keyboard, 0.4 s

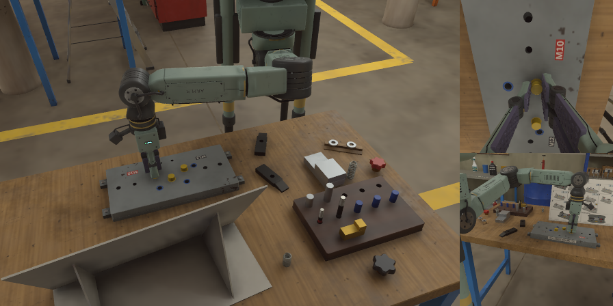R -218 673 737, 0 100 0, -31 0 95, 16. Base. Camera 731, -2 65 76, 100 2 0

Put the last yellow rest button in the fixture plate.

> f6 x8
